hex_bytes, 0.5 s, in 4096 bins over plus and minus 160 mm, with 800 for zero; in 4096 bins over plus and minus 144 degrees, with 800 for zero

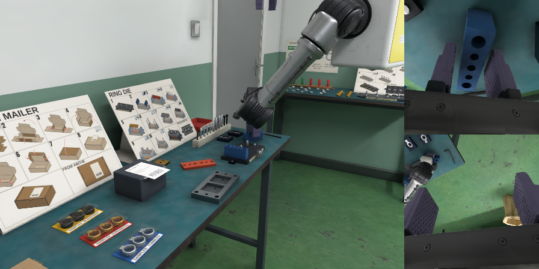R 318 -122 1689, 0 100 0, 73 0 68, 94. L 234 434 1376, 0 100 -1, -37 1 93, 38. Base. Camera 1271, 0 31 95, 100 0 0

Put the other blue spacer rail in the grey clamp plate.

8008008008008008000007FF7FB84A800800800FFF800800800
